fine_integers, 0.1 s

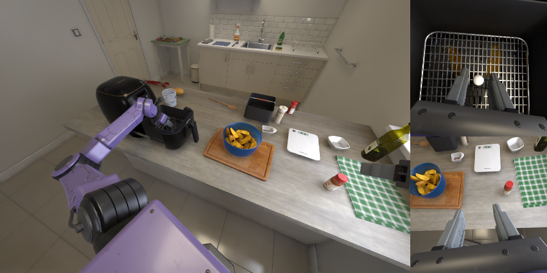R 481 -167 370, 60 24 -76, 37 -93 0, 50. L 464 613 108, 50 7 -87, 14 -99 0, 36. Base. Head 38 46. Camera 113 50 645, 54 43 -72, 62 -78 0
48083,-16698,37049,-27825,-5356,-10152,4994,46365,61254,10765,-29940,-2160,-8052,3579,0,0,0,6693,8029

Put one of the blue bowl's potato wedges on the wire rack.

48079,-16712,37052,-27823,-5355,-10152,4994,46297,61206,14946,-29944,-2159,-8041,3579,0,0,3,6678,8029
